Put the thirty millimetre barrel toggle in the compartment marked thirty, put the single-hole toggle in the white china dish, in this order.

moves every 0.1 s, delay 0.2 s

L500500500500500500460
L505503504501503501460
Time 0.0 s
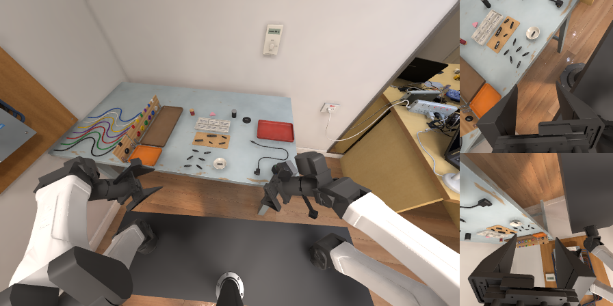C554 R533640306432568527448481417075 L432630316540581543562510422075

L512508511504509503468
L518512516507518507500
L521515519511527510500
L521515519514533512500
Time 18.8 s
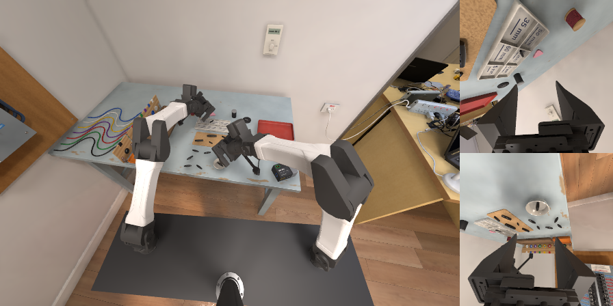C554 R494652355446574540440499420075 L459651433535557574428466561075

R502497500
hold
hold
hold
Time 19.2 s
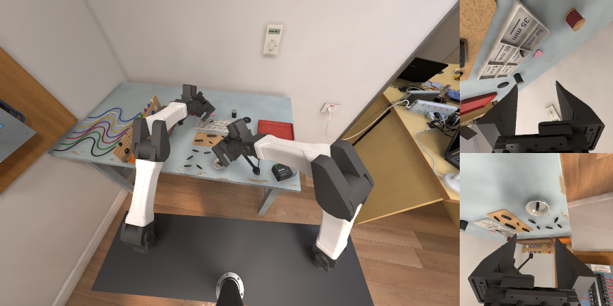C554 R494652355446574540440499420075 L459651433535557574428466561075

hold
hold
hold
hold
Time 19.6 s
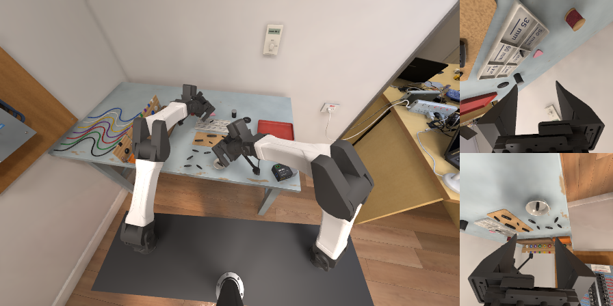C554 R494652355446574540440499420075 L459651433535557574428466561075

done
